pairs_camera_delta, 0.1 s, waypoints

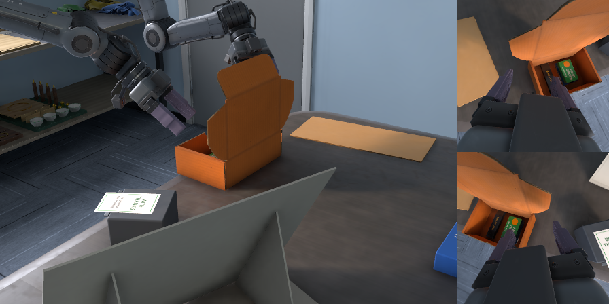R -99 -71 1244, 72 68 16, -20 42 -89, 80. L 85 -174 1457, 32 90 -29, -91 20 -38, 80. Base. Camera 631, -3 -91 -42

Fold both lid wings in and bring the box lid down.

R: position x=+15 y=+0 z=-13 rotation rx=+0.6 ry=+1.8 rz=+1.4 | L: position x=+23 y=-3 z=-8 rotation rx=-0.4 ry=+2.4 rz=+0.4 | base forward=+0 left=+1 turn_left=+0.0
